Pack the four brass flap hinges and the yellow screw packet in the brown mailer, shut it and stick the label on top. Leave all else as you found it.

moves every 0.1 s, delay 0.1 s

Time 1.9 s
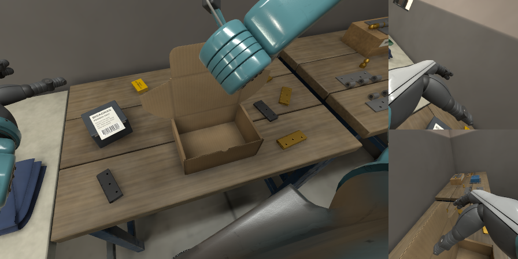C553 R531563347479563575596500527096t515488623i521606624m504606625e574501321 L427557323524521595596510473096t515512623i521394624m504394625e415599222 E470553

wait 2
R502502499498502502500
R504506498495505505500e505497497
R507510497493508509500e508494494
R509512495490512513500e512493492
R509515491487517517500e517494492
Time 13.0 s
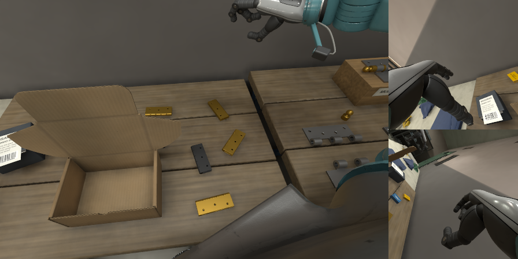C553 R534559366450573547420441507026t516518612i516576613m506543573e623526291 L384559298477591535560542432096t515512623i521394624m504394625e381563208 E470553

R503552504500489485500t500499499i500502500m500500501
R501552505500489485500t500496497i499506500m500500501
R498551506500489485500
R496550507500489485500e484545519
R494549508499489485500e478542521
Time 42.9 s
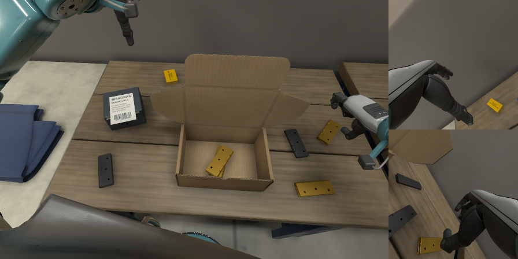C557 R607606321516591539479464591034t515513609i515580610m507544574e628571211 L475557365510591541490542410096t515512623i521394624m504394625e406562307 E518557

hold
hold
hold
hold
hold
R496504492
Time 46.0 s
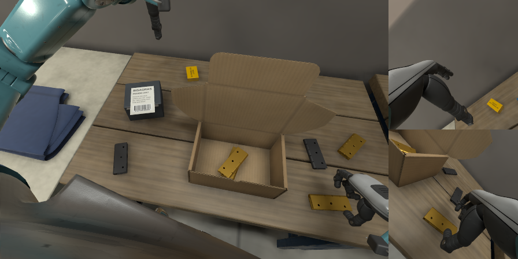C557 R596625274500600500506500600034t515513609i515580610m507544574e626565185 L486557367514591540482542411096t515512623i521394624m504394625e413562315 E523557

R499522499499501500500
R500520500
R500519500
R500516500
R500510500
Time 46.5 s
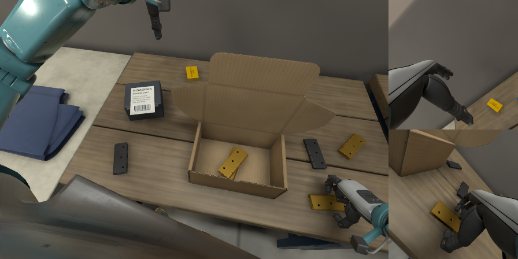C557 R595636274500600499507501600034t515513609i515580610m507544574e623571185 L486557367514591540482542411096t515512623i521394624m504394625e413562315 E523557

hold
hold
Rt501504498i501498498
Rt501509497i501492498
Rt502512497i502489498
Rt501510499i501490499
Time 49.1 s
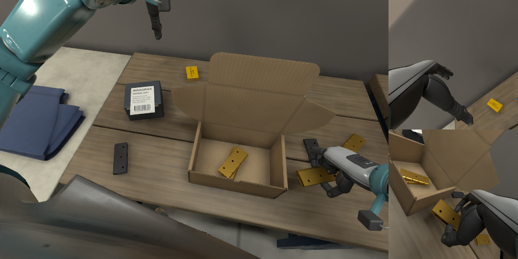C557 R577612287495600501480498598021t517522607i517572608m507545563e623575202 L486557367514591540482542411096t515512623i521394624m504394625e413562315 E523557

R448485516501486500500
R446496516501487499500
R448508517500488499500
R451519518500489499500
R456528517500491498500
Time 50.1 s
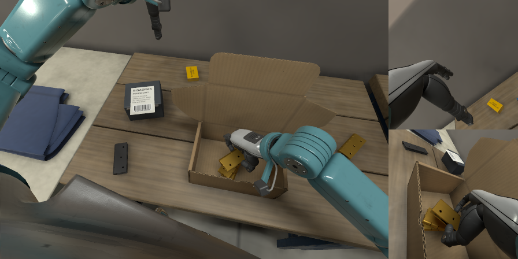C557 R534624303500600500445500584021t517522607i517572608m507545563e599592235 L486557367514591540482542411096t515512623i521394624m504394625e413562315 E523557

R501514500
R501507500
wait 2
R500500499t501511496i502489496
Rt500504499i501496499
Rt500499500i500501500
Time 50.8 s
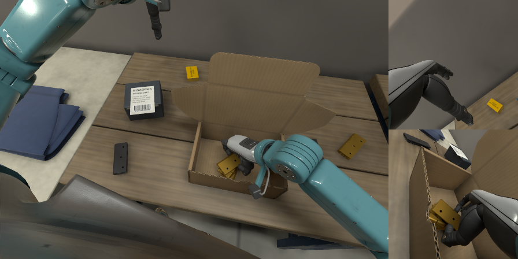C557 R534630303500600500445500584021t517522607i517572608m507545563e598594233 L486557367514591540482542411096t515512623i521394624m504394625e413562315 E523557

Rt500498500
Rt500498500i500502500
Rt498497500i499502500
Rt497494502i499506501m500500502
Rt499494503i499506503m500499506
Ri499504502m500498507
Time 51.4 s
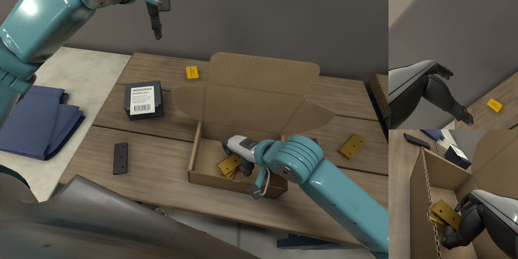C557 R534630303500600500445500584028t515518607i516576608m507545563e599594233 L486557367514591540482542411096t515512623i521394624m504394625e413562315 E523557

Rm500499507
R500498500t500499500m500500506
R502488500501499499500
R505475499503497498500
R514464495505496497500
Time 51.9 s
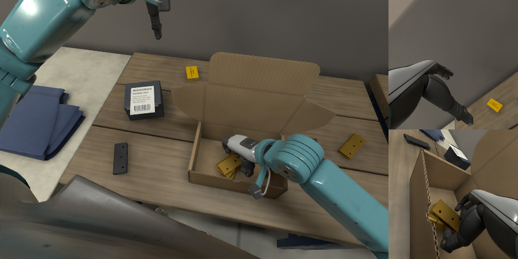C557 R534629303500600501445500583033t515513610i515580610m507543573e599593234 L486557367514591540482542411096t515512623i521394624m504394625e413562315 E523557

R524458491507495496500
R536462488507495495500m500500501
R545470486507496495500
R551479486507496496500
R554486486506496496500
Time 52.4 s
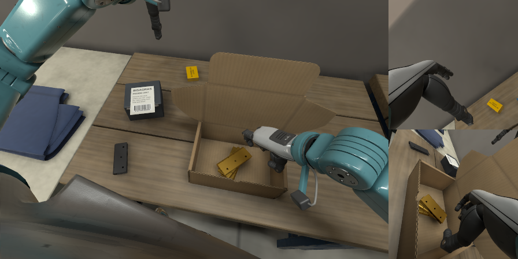C557 R549610299507599513438494579034t515513610i515580610m507543574e613584228 L486557367514591540482542411096t515512623i521394624m504394625e413562315 E523557

R555492488505497496500
R556497490505497495500
R557502494506498495500
R557506497505498496500
R557510502505499496500
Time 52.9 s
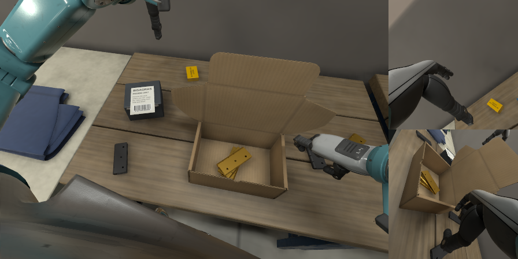C557 R578606293514596524433491574034t515513610i515580610m507544574e628568205 L486557367514591540482542411096t515512623i521394624m504394625e413562315 E523557

R556513507504499495500
R553516514504500495500
R550518520503500495500
R547520527502501495500
R543521531501502495500
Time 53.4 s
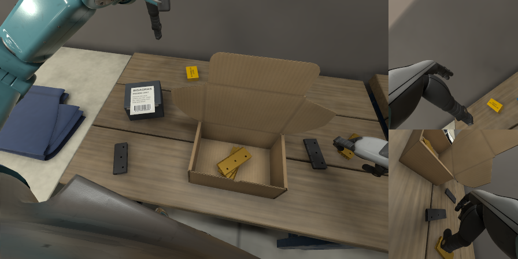C557 R606613298521593531432491572034t515513610i515580610m507544574e630561198 L486557367514591540482542411096t515512623i521394624m504394625e413562315 E523557

R539521533500503495500
R535520533499504494500
R526516526498505495500
R516512517497506496500
R507506509498504497500
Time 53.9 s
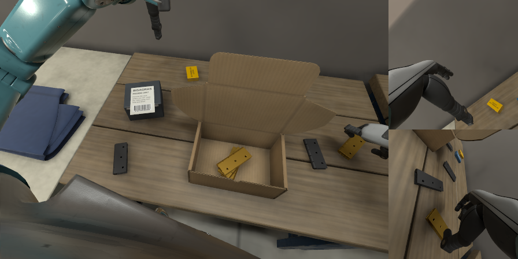C557 R626623314530591529435497576034t515513610i515580610m507544574e627569213 L486557366514591540482542411096t515512623i521394624m504394625e413562315 E523557

R502502503
hold
hold
hold
hold
R502510502
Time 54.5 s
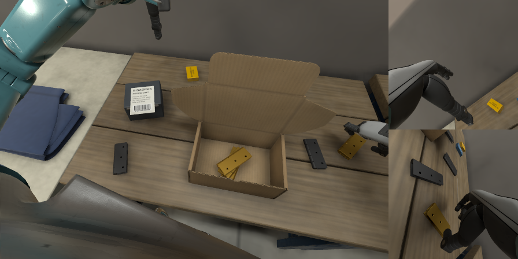C557 R628625316533591526438500579034t515513610i515580610m507544574e626570216 L486557367514591540482542411096t515512623i521394624m504394625e413562315 E523557

R503519503e497504506
R503523503
R504519503
R503518502
R503515502
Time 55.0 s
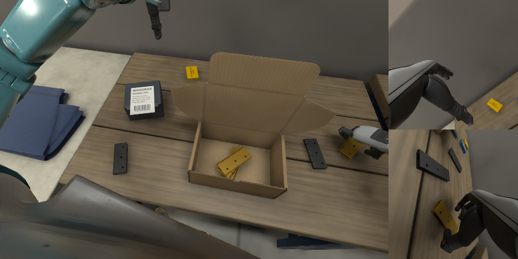C557 R630633317533591526438500578034t515513610i515580610m507544574e624572218 L486557367514591540482542411096t515512623i521394624m504394625e413562315 E523557

R501510501
hold
R500502500
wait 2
Rt501506497i501495497
Rt502512497i502489497
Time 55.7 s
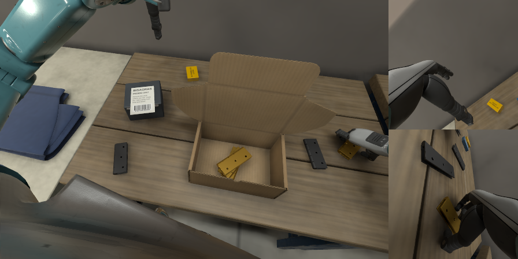C557 R631637318533591526438500579033t515513609i515580610m507544574e623574220 L486557367514591540482542411096t515512623i521394624m504394625e413562315 E523557

Ri502489498
Rt501504499i500500499
Rt500499499i500498499
Rt500505498i501492497m500500497
Rt500510497i502486495
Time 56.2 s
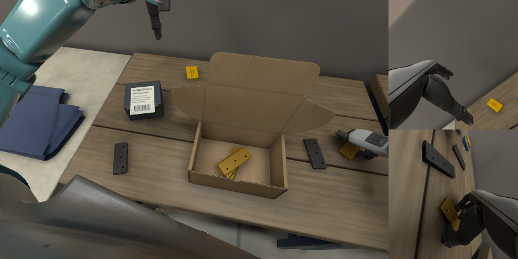C557 R631637318533591526438500578022t516521606i517573607m507544574e623574220 L486557367514591540482542411096t515512623i521394624m504394625e413562315 E523557

Rt501513497i502487495m500500497
Rt501514496i502486495m500500497
Rt501515496m500500497
Rm500500497
Rm500500497
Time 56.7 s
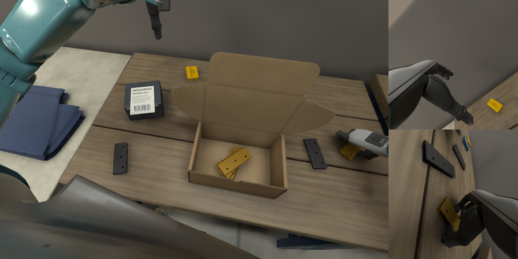C557 R631637318533591526438500578021t516521607i517572608m507544569e623574220 L486557367514591540482542411096t515512623i521394624m504394625e413562315 E523557

hold
R500498500i503485494m500500497
R500490500499498500500
R499479499499495500500m500500497
R493470494499490500500
R486467488498486501500
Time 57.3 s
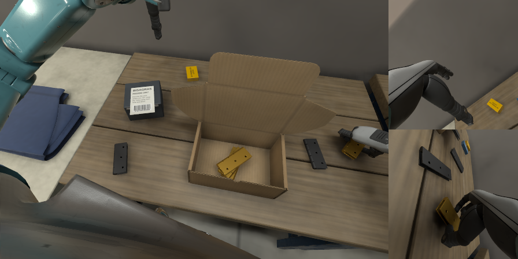C557 R630632317532591527434501575021t516521607i518571608m507544564e624572219 L486557366514591540482542411096t515512623i521394624m504394625e413562315 E523557

R475471479497483501500t501515495m500501499
R466477473497482501500
R459483470498483501500
R455486470498486501500
R453486471498488501500
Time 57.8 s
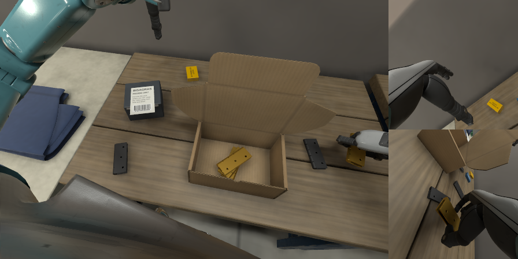C557 R614619305523592532415503553022t516521607i518571608m507545563e628566211 L486557367514591540482542411096t515512623i521394624m504394625e413562315 E523557

R452486473499489501500
R451486477499490501500
R449486480499491502500
R448486485499491501500
R447487490500492501500e497506514
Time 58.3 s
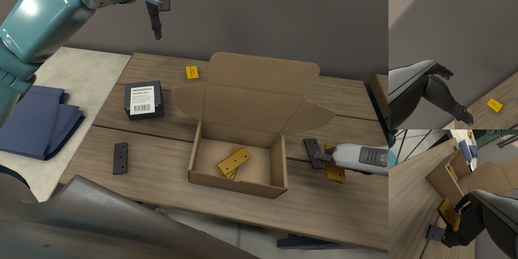C557 R588612293516593534407502537022t516521607i518571608m507545563e629563205 L486557367514591540482542411096t515512623i521394624m504394625e413562315 E523557

R445490496500493501500e494511522
R445493500500494501500
R445498505501495501500
R446503510501495501500
R448509515501496501500
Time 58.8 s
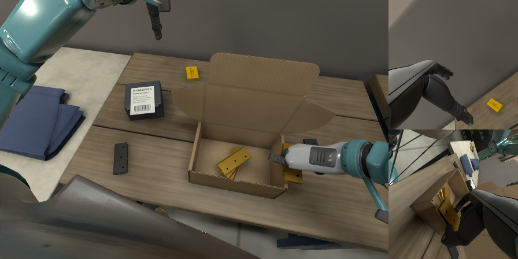C557 R560609294511593536403501526022t516521607i518571608m507545563e625571217 L486557367514591540482542411096t515512623i521394624m504394625e413562315 E523557

R451515518502496501500
R455521519503497501500
R461525518503498500500
R472525513
R484523508502499500500
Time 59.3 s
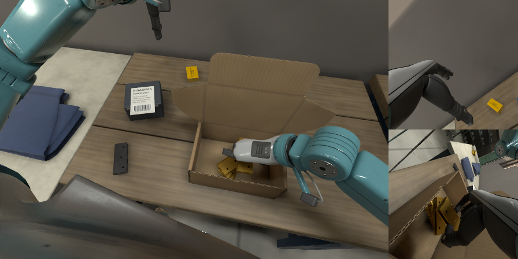C557 R536619303509592539402500521022t516521607i518571608m507545563e610584234 L486557367514591540482542411096t515512623i521394624m504394625e413562315 E523557

R494521503
R499517501
R501510500t502515495
hold
hold
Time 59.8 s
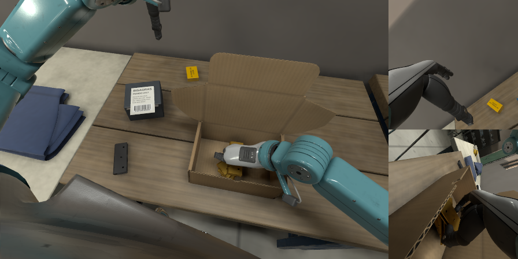C557 R534627305508591541402500520022t517521607i518571608m507545563e606588234 L486557367514591540482542411096t515512623i521394624m504394625e413562315 E523557

hold
Lm500501500
Li498500500m500515500
Li496500500m500547485
Li495500500m501555465
Lm502542453
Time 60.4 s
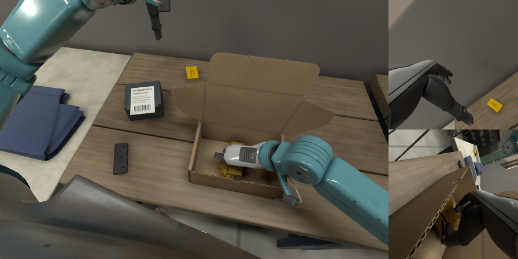C557 R534627304508591541402500520022t517521607i518571608m507545563e606588234 L486557367514591540482542411086t515512623i518395624m504427619e413562315 E523557

Li498500500m502518464
hold
Lm501502494
hold
R500500500t501508498i501492498 Lt500495501i499505501m500500499
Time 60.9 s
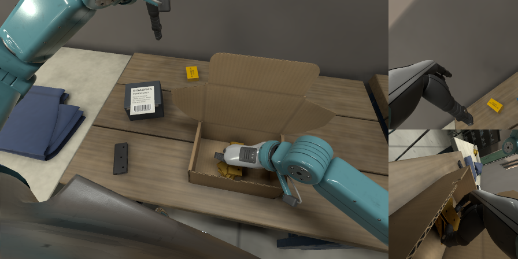C557 R534627304508591541402500520022t517521607i518571608m507545563e606588234 L486557367514591540482542411072t515512623i516395624m507457575e413562315 E523557

Rt499500500i500499500 Lt500489501i499510501
Rt500499500i500501500 Lt500487503i500513503m500500499
Rt500498500i500502500 Lt500498500i500503500m499500500
Rt500497500i500502500 Lt500495501i500505501m499500500
Rt498497500i500502500 Lt500481500i501519500m500500498
Rt498493503i498507502m500499504 Lt500500499i500499500m501500500
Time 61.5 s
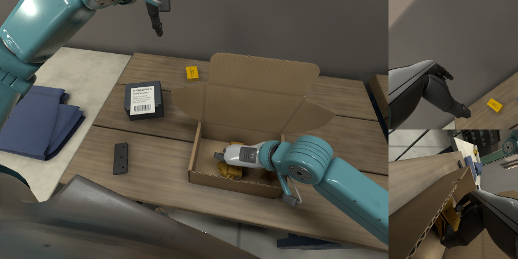C557 R534627305508591541402500520025t517519607i518574608m507545563e606588234 L486557367514591540482542411056t515502625i515406626m506456574e413562315 E523557

Rt499495502m500498507 Lt500489500i500511500m501500499
Ri498505502m500498507 Lt500511499i500488499m500500501
Rm500500506
R502494500500501501500m500501505 L501505503500499500500t500509499
R505483499500503502500 L503514508500497500500
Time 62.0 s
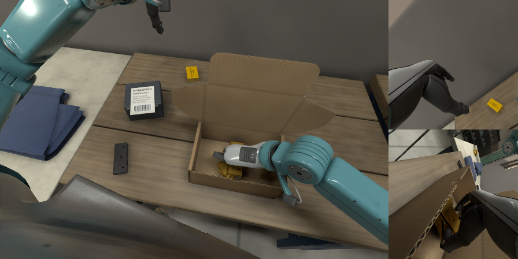C557 R534627304508591541402500520033t516513609i515580610m507543571e606588234 L486557367514591540482542411051t515498625i515408626m506456574e413562315 E523557

R514470498500506504500t499500500 L506525515500495499500
R524461497499507505500 L509534521499493497500
R533457496499507505500 L510541524497493496500
R538456496499507505500 L510543526496493495500
R540458495499507504500 L509544527495493493500
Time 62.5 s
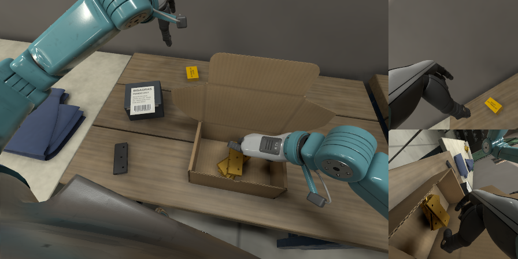C557 R543612303506592540405494530034t515513609i515581611m507544574e614582230 L490571375513591539492540409056t515501624i515405626m506456574e418569314 E523557

R541459496499506503500 L509545527493494492500
R542460497499506503500 L508545527492495491500e513512498
R543461497499507504500 L506544529491496491500
R543462499500508504500 L506544529490497490500
R544463503500509503500 L506544529489498489500
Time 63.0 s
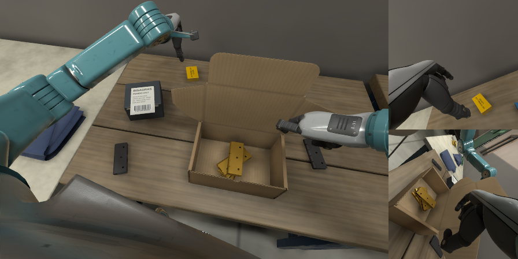C557 R564590301504593538410488541034t515513609i515581611m507544574e626567220 L494595389522593528506528404056t515501624i516405626m506456574e426577312 E523557

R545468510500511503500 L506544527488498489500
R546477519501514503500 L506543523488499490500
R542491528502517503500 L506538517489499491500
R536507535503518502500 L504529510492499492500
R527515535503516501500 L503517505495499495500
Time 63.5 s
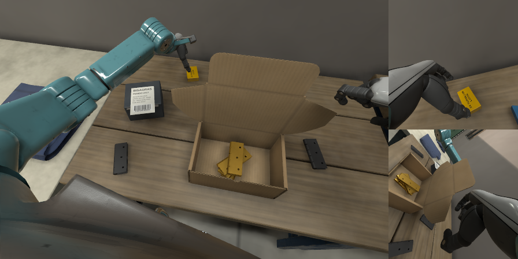C557 R588576308507592538422482560034t515513609i515581611m507544574e630559215 L498617400538592509512505401056t515501624i516405626m506456574e437579314 E523557

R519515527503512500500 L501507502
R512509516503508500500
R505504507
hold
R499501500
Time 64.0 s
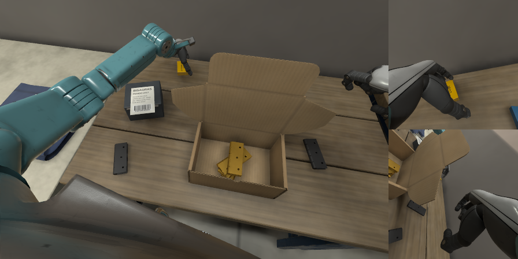C557 R597581319513591540435477572034t515513609i515581611m507544574e628563219 L499622401542591505513500401056t515501624i516405626m506456574e440579314 E523557

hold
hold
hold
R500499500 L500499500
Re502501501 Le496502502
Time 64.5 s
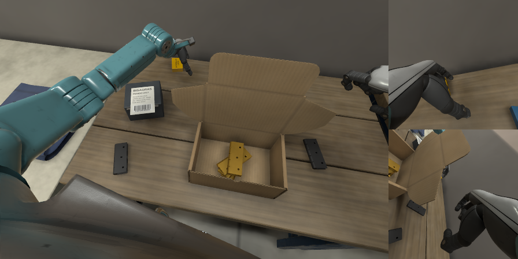C557 R597582319513591540435478572034t515513609i515581611m507544574e628563219 L499622401542591505513500401056t515501624i516405626m506456574e440579314 E523557

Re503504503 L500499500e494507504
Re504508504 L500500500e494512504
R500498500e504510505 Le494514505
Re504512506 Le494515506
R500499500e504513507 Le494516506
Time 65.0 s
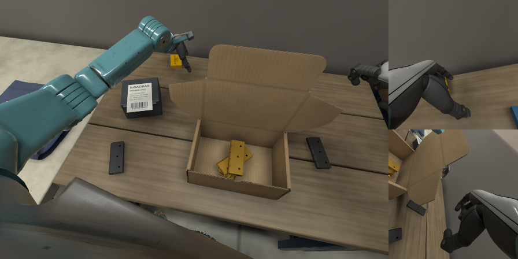C557 R596575317513591540435478572034t515513609i515581611m507544574e629559218 L498615399542591506513500401056t515501624i516405626m506456574e437577314 E523557

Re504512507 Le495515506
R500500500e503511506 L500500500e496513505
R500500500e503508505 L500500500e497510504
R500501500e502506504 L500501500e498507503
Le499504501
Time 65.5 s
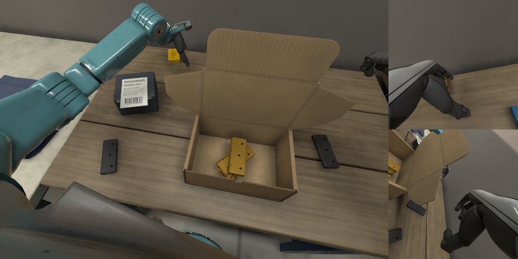C557 R595566314513591540435478572034t515513609i515581611m507544574e630557218 L497607396542591505513500401056t515501624i516405626m506456574e433576314 E523557

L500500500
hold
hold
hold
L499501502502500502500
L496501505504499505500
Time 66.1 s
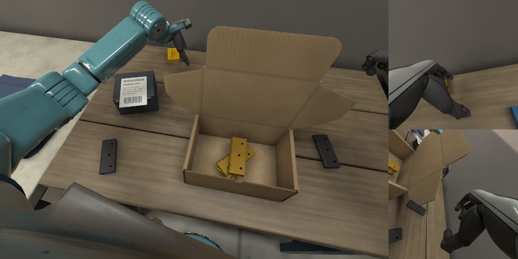C557 R595566314513591540435478572034t515513609i515581611m507544574e630557218 L497606396542591505513500401056t515501624i516405626m506456574e433576314 E523557

L489501513506499509500
L481501522505500511500
L476500527500502511500
L475499526495503508500
L481499518493504505500
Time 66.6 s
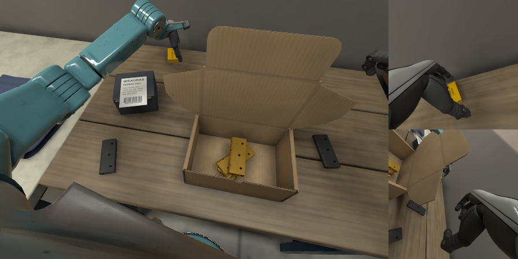C557 R595566314513591540435478572034t515513609i515581611m507544574e630557218 L489607404528595511512508401056t515501624i516405626m506456574e435572317 E523557

L490499509494503502500
hold
L499500501499500500500
hold
hold
